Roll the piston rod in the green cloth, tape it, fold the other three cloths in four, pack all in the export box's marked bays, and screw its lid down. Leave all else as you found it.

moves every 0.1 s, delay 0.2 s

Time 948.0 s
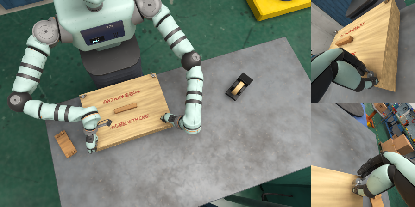C572 R430782290500600500473500404023t509521604i518556606m505558606e363726328 L519782321499600500589501455021t522477604i515443605m503445605e541734380

R499498502500512500500t522514495 L500499504500508499500t491496499i503505499m500501499
R499498502500512500500t523514495m497488496 L501498504500508500500t491493499i503506499
R499498502500512500500t524515495 L501498504500508500500
R499498502500511500500t524515494m498488495 L501499504500508499500m500501500
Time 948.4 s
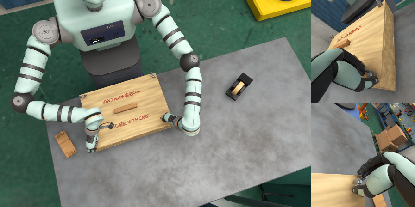C572 R430782290501600500462501408024t509521604i518556606m504558606e366725327 L519782321500600500585500447020t523477604i515443605m503445604e539733378

R499498502500508501500t525516494m498487495
Rt526516494 Lt490500500i503505499m500500501
R499498502500504500500 Lt490501500i503504499
Rt526517494 Lt490502501i503503500m500499501
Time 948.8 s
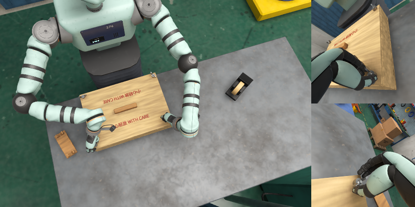C572 R430782290500600500454500411024t509520604i518556606m504558606e368725326 L519782321500600500581500441015t523472604i515443605m503446604e537732377

R499498502500504500500t526518493m498486495 Lt490503501i503502500
R499499502500507500500 Lm500499500
R499499502500510500500
R499498502500511500500t525519493 Lt490503501
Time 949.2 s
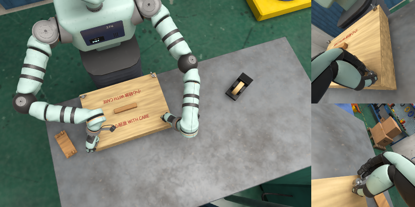C572 R430782290501600500453500412024t510520604i518556606m504558606e369725326 L519782321500600500581500441016t523473604i515443605m503445605e537732377

R499498502500510500500m499485494 L502499504
R499499502500510500500t525520492
R499499502501511501500 Lm500501500
R499499502501511501500t525521492 Lt491503500m500499500
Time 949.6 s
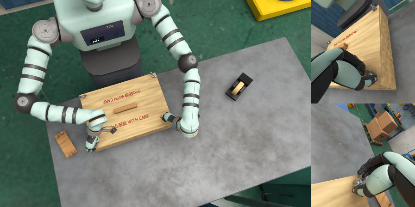C572 R430782290501600500445500417024t509521604i518556606m504558606e371724326 L519782321500600500581500441018t522473604i516442606m503445605e537732377

R499498502500511500500 Li501503499
Rt525521492m498484493 Lm500499500
Rt525522492
Rm498483493 Lt491502501m500501500
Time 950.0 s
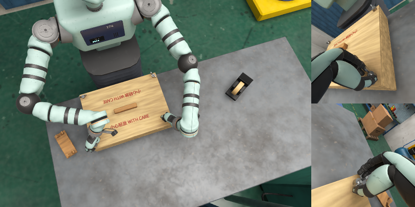C572 R430782290501600499437500422024t508521604i518556606m504558606e373723325 L519782321500600500581500441018t522473603i516442605m503444605e537732377

Lt491500500i502505499
R499499503501504500500t525523491 L501498503500500500500t491498500i502506499m500502500
R499499503501498500500 L501499503500494500500i502507499m500503500
R499499503501492500500t526524491m500482492 L502499503500488500500t491500500i502506499m500501500
